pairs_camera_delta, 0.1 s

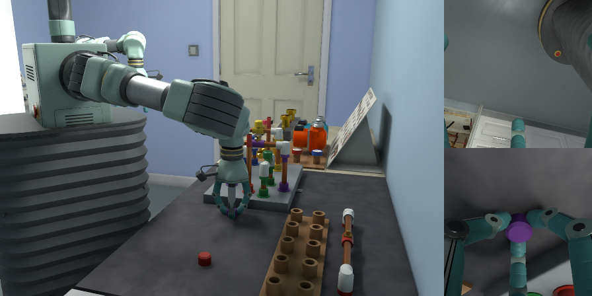R 26 170 1046, 0 97 25, 2 -25 97, 21, tips 0 -17 145, 16 9 146, -17 10 146. L -329 -163 1531, 0 97 25, 53 21 -82, 142, tips 0 82 147, 71 -41 147, -71 -41 147. Base. Camera 441, 0 -97 -25

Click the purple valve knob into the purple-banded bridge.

R: position x=+0 y=-7 z=-2 grip=-14 thumb thumb_x=+0 thumb_y=+16 thumb_z=-8 index index_x=-20 index_y=-12 index_z=-12 middle middle_x=+21 middle_y=-12 middle_z=-12 | L: position x=+0 y=+0 z=+0 rotation rx=+0.0 ry=+0.0 rz=-0.1 | base forward=+0 left=+0 turn_left=+0.0
